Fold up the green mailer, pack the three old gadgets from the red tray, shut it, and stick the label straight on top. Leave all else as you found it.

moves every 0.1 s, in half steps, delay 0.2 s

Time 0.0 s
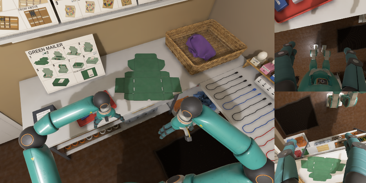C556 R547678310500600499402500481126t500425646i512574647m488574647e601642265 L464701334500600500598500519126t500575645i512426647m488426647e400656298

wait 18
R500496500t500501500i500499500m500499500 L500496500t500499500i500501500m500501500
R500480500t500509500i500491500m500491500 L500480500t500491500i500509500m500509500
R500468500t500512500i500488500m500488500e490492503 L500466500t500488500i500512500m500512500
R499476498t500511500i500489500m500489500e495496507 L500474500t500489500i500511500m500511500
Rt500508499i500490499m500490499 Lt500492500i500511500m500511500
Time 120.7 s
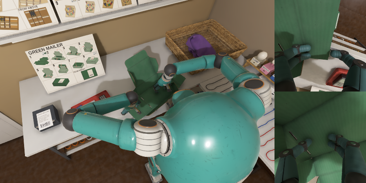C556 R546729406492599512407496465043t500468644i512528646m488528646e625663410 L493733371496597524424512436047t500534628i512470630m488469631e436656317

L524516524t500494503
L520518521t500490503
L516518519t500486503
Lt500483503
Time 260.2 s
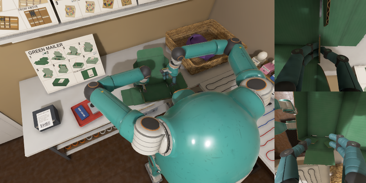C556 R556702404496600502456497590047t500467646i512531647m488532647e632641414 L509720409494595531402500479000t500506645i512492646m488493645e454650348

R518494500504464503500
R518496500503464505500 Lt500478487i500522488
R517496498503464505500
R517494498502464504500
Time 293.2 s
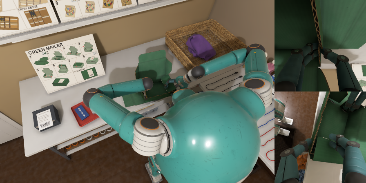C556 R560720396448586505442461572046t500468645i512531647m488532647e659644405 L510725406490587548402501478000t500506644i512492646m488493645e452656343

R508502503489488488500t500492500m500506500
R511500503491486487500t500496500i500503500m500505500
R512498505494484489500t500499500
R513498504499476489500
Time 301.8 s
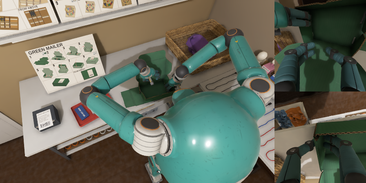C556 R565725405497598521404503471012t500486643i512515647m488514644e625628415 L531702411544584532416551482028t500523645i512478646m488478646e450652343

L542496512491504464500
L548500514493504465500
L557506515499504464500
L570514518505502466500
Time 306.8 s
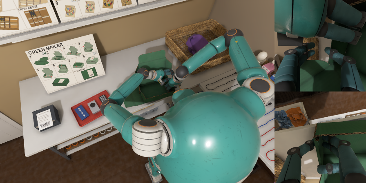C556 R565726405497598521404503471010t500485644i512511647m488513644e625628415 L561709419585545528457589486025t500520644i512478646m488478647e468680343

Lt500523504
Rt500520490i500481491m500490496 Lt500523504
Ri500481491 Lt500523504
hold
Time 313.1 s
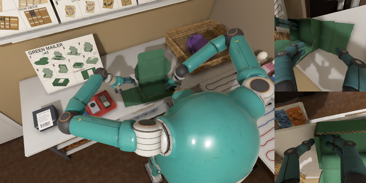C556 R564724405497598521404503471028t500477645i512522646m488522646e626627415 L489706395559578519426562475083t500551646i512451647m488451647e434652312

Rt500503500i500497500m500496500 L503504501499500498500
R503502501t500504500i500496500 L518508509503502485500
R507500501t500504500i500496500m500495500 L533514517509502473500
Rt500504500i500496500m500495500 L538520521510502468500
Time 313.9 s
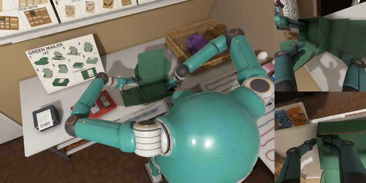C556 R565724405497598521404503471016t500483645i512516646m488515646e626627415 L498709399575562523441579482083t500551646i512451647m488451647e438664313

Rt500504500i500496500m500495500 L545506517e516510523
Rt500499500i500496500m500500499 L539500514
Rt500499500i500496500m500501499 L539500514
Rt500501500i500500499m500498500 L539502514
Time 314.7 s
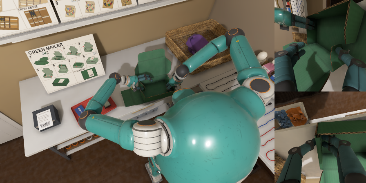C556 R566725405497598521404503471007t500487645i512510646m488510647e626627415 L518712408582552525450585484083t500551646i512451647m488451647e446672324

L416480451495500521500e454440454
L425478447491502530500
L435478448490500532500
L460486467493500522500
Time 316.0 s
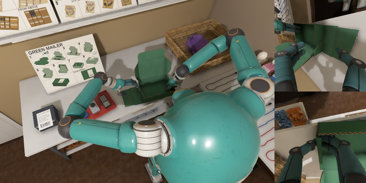C556 R565725405497598521404503471004t500489644i512509646m488509646e626627415 L493706392566572520431569479083t500551646i512451647m488451647e434655309

hold
hold
R507500510 L497502504
R515500519500498500500 L494506505500498500500
R520500526499496503500 L493506508
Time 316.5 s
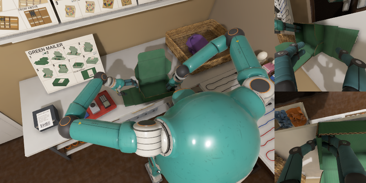C556 R565724405497598521404503471004t500489644i512509646m488509646e626627415 L493706392566572520431569479083t500551646i512451647m488451647e434655309

R523500527498496505500 L493506508500498500500
R523500527497498508500 L493506508
R521500523497498511500 L492506506500498500500
R515500515497498513500 L490506507
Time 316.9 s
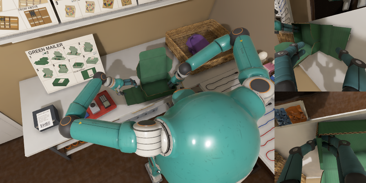C556 R570724411493598519405500469004t500489644i512509645m488509646e635626413 L491708394566572521432570478083t500551646i512451647m488451647e434656310

R510498506497500513500 L492506506500498500500
L496504505
Rt500522488m500479489
hold
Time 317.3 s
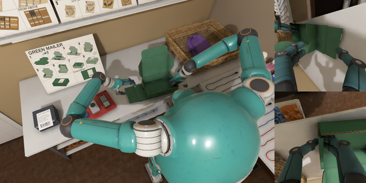C556 R572724413485597517406491468003t500489644i512510646m488510646e642626412 L489709395566572522432570477083t500551646i512451647m488451647e435657310

hold
R504502503497500511500 L503504501502500499500
R509502504494500519500 L505508502
R513502504493500522500 L506510503501500497500
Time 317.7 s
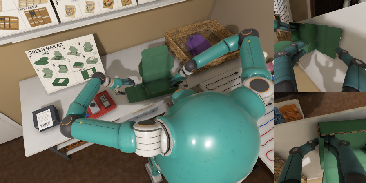C556 R572724413484597516406490468003t500489644i512510646m488510646e642626412 L489709395566572522432570477083t500551646i512451647m488451647e435657310

R511500503495500521500 L506508503
R505500502497500513500
R500500500498500505500
hold
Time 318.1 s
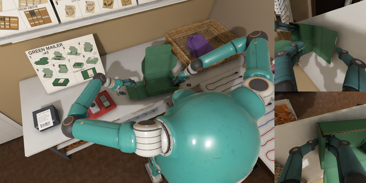C556 R574725414470595512408474469003t500490644i512510646m488510646e652627408 L491711396567571523433571478083t500551646i512451647m488451647e435659311

hold
L498520510501504497500
L500540518502508495500
L506542515503506492500
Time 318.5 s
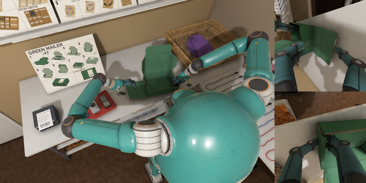C556 R574725414469594511409473470003t500490644i512510646m488510646e653627408 L490711396567570523433571478083t500551646i512451647m488451647e435659311

Rt500521489m500478488 L510532511503500489500
L524518508503500485500
L536506508505500484500e513522507
L544500511504500487500
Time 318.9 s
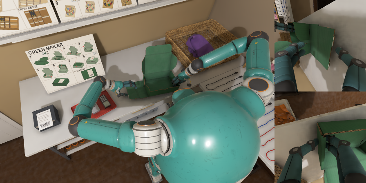C556 R574725414469594511409473469003t500490644i512510646m488510646e653627408 L493720399574563522439577482083t500551646i512451647m488451647e440668314

R500500500501500497500 L542500512502500490500
R495500498503500489500 L527498509
R489498497506500481500e453490518
R487498496507500478500 L500500500
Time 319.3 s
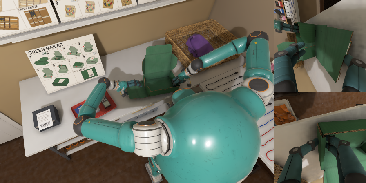C556 R574725414471595512408475469003t500490644i512510646m488510646e653627408 L501719402579557523445582484083t500551646i512451647m488451647e442671316

R489498497507500478500
R495500496504500487500
R499500498
hold
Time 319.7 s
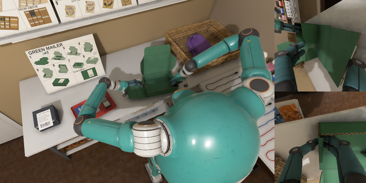C556 R572724413485597517406491468003t500489644i512510646m488509646e642625412 L501719402579557523445582484083t500551646i512451647m488451647e443671316

Lt500499500
Rt500516492i500486493m500484492
Rt500506498i500495498m500494498
Rt500499500i500501500m500501500
Rt500498500i500502500m500502500
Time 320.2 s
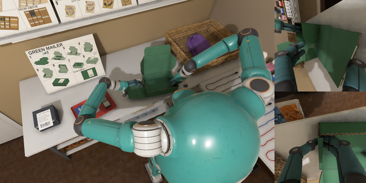C556 R572724413486598517405492468004t500489644i512510646m488509646e641625412 L501719402579557523445582484083t500551646i512451647m488451647e443671316

Rt500497500i500503500m500503500
Rt500497500i500504500m500504500
Rt500490500i500510500m500510500
Rt500492500i500508500
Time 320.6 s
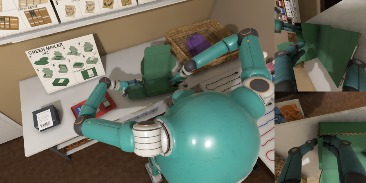C556 R572724413486597517406492468009t500486645i512512646m488512646e641625412 L501719402579557523445582484082t500550646i512451647m488451647e443671316

hold
hold
hold
Rm500501500
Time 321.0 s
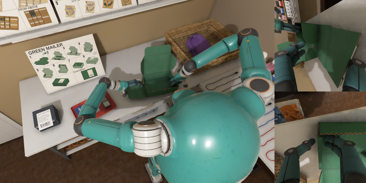C556 R572724413486597517406492468027t500477645i512521646m488521646e641625412 L501719402579557523445582484082t500550646i512451647m488451647e443671316

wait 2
R500496500
R498472501
R498448501
R498436501
R496438500498500501500
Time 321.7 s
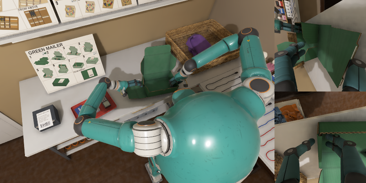C556 R572722413486597517406492468028t500477645i512521646m488522646e642624412 L501719402579557523445582484082t500550646i512451647m488451647e443671316

R478454505491500509500
R459472512484498517500
R447490519480498522500
R440504520479498524500
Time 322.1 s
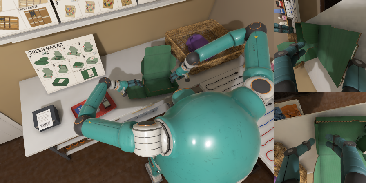C556 R570710413483597515406488469028t500477645i512521646m488522646e644616410 L501719402579557523445582484082t500550646i512451647m488451647e443671316

R438510519478498527500
R439512521478500527500
R442516519478500527500
R449524515482498525500
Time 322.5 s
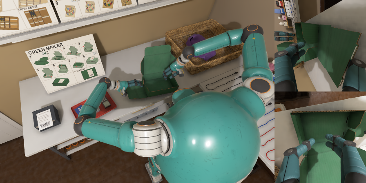C556 R556709417466594499410467471028t500477645i512521646m488522646e643621411 L501719402579557523445582484082t500550646i512451647m488451647e443671316

R470554511489500514500e483556507
R489580506e478552505
R498568501e485540501
R500538500501500502500e493522499
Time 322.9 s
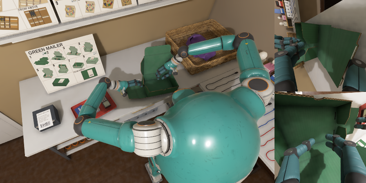C556 R545716420452586486417450476028t500477645i512521646m488522646e639633413 L501719402579557523445582484082t500550646i512451647m488451647e442671316

R502526499
R502526499
R502526499t500499501
R501528497 Lt500501500
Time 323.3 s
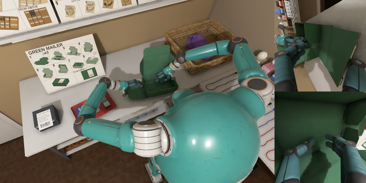C556 R545727420451586486417449476026t500478644i512521646m488522646e637641413 L501719402579557523445582484082t500550646i512451647m488451647e443671316

R501524497t500492504
Rt500488505
Rt500484506
Rt500481507 Lt500499500
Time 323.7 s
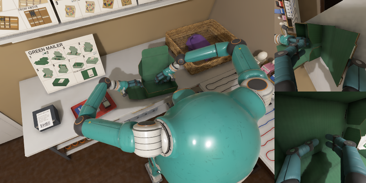C556 R545729420451586486417449476017t500488641i512521646m488522646e637642413 L502719402579557523445582484083t500551645i512451647m488451647e443671316

Rt500478507
R500520496t500476508 L499494503
R501524497t500474507 L500488504t500499500
Rt500472508 L503482505501500497500
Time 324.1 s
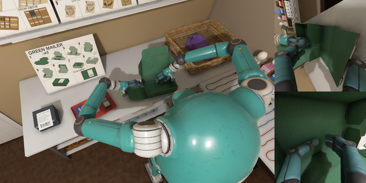C556 R545729420451586486417449476018t500487641i512521646m488522646e637642413 L502719401579557523445582484083t500551645i512451647m488451647e443671316

Rt500470508 L507478505503500496500
Rt500468508 L515470508502500495500
Rt500466507 L525466509503500492500t500498500
Rt500465507 L533466512503500489500
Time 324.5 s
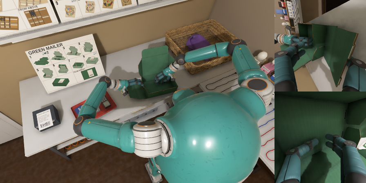C556 R545729420451586486418449476018t500486642i512521646m488522646e637642413 L503715402580555524447583485084t500552645i512451647m488451647e442671316

Rt500465507 L537472515504500487500
Rt500464507 L540480516504500487500t500497500
L539488514504500487500t500496501
Rt500464506 L534496514503500487500e512516510
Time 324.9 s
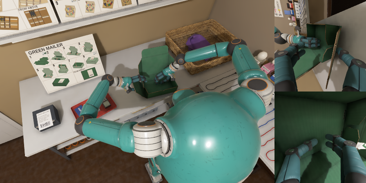C556 R545728420450586486418449476020t500484642i512521646m488522646e637642413 L510709404584548525454588487084t500552645i512451647m488451647e443672318

Rt500464506 L531502513502500490500e512514510
Rt500463505 L518502509
L507502505501500497500
Rt500463505 L502502504t500500499
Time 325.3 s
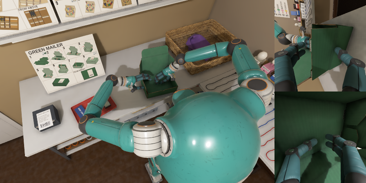C556 R545728420450586486418449476022t500483643i512521646m488522646e637642413 L517708406588541526461591488081t500549646i512451647m488451647e446675320

Rt500463505 Lt500501500
Lt500501500
L495500503t500498500i500503500m500503500
Rt500463505 L461492493497500508500t500489500i500512500m500512500
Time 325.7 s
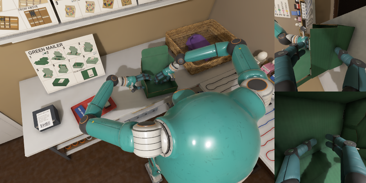C556 R544728420450586486418448476023t500482643i512521646m488522646e637642413 L518708406588541526461591489081t500549645i512451647m488451647e447676320

L424484483496500518500
L404482475495500521500t500503500i500512500m500512500
L402492472493500522500t500502500i500502500m500502500e463444467
Rt500463505 L407510472491500525500t500494499i500506499m500506499e468448474
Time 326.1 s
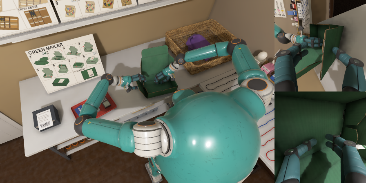C556 R544728420450586486418448476023t500482643i512521646m488522646e637642413 L507705403584548525453587487063t500541646i512461647m488460647e443671317

L414526477492500529500t500490499i500506499m500505499e478460480
L425544478492500529500t500499500i500502500m500502500e485474485
Rt500462504 L439550482491500527500t500495501i500503501m500503501
L461556486492500524500
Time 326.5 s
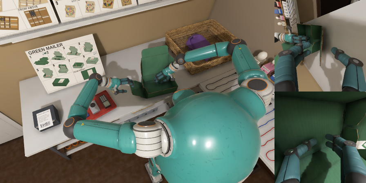C556 R544728420450586486418448476023t500481643i512521646m488522646e637642413 L487709396573565522437576482053t500538645i512467646m488467646e436661311

L480554492494500519500t500495500i500502500
Rt500463505 L509540500496500513500t500496499i500504499m500504499
L536524508497500508500t500498500i500501500m500501500
L550504514500500500500
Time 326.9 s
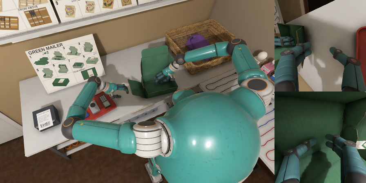C556 R544728420450586486418448476024t500481643i512521646m488522646e636642413 L480721393561577518426564478048t500534646i512469647m488469647e435660310

Rt500464505 L551490516502500490500t500499500i500499500
L547478516504500487500i500499500
L547474516504500487500
L545472517503500489500i500499500e505498513
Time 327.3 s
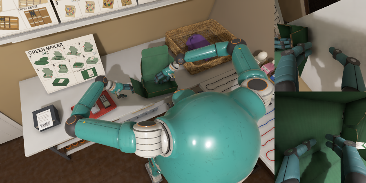C556 R544728420450586486418448476024t500481643i512521646m488522646e636642413 L490720395563575519428566479045t500532646i512470647m488469647e437662313

Rt500465505 L545470517502500490500
L546478515502500490500
L546488515502500490500
L542492516503500492500
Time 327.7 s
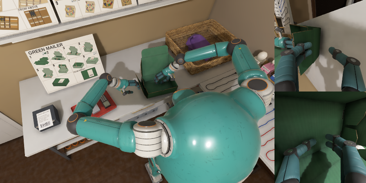C556 R544728420450586486418448476024t500481643i512521646m488522646e636642413 L500714398569569521434572480045t500532645i512470647m488469647e438662316

L542496516503500492500i500499500
L544504515502500490500m500499500
Rt500466505 L549510517503500492500
L547514516499500503500i500497501
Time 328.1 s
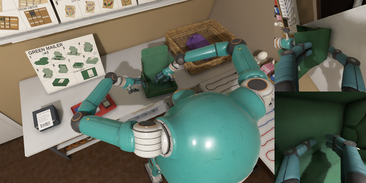C556 R544728420450586486418448476024t500481643i512521646m488522646e636642413 L510712401574564522438577482044t500532645i512470646m488471647e441666319

L544518515496500513500m500495501
Rt500467505 L531514513496500513500i500494501m500494501e509486534
Rt500467506 Li500496501m500495501
hold
